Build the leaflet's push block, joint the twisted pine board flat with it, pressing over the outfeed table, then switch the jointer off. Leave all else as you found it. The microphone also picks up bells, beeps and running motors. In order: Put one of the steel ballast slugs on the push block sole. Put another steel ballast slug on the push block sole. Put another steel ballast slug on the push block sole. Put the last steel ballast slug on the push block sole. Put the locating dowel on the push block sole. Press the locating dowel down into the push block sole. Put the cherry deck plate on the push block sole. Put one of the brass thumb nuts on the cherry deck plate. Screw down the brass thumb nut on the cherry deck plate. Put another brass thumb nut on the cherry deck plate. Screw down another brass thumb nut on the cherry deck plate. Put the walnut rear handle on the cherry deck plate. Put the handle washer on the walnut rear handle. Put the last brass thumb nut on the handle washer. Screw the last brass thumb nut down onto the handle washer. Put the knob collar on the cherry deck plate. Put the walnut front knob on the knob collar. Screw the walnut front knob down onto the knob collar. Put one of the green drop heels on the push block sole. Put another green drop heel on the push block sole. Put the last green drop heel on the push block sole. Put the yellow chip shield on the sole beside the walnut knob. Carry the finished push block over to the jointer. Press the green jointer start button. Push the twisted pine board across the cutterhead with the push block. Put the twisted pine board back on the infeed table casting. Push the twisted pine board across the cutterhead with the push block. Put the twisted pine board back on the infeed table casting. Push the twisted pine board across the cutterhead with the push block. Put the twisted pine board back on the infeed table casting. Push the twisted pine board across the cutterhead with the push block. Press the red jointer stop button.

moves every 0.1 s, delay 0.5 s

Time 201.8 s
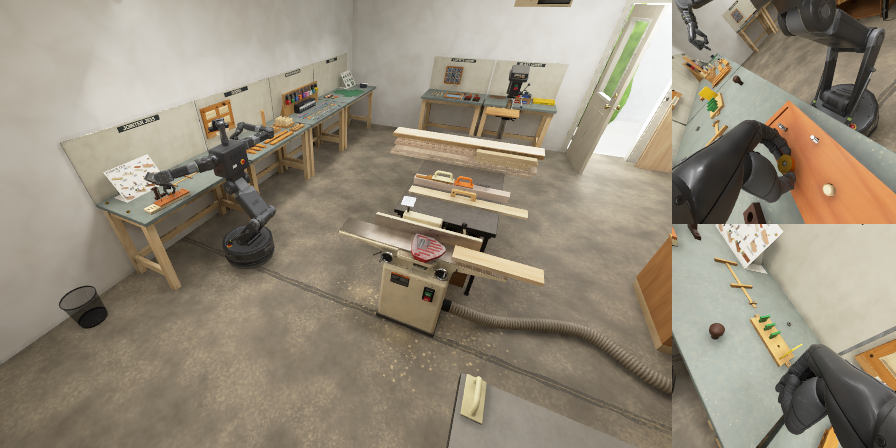C536 R233802999500600500400500498000t521544580i517548625m506544575r490540567l478538560e331765998 L128843838500600499440499420024t514471623i523432625m505433624r490457556l478458551e167771781

L500500501500462501500
L500499501500465500500t500499499m500501500
L499499501500465500500
L499500500500465500500i499501500m500502499
L499500500500464500500
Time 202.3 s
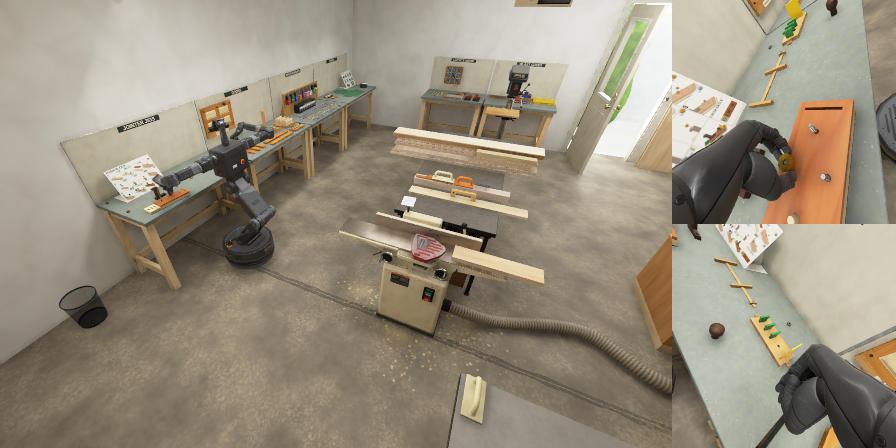C536 R233802999500600500400500498000t521544580i517548625m506544575r490540567l478538560e331765998 L128843838501600499528499404023t515470624i523432625m505433624r490457556l478458551e185771765

L499500500500463500500m500502499
L499500501500461500500t500499500i500503499m501501500r500502510l501503508
L498499501500455501500t502488497i500507498m501505499r500502508l501502506
L498499501500452501500t503478493i499512497m500510497r500501503l500501503e467498521
L498499500500465501500t503476492i499512497m500511496r500500497l500500498
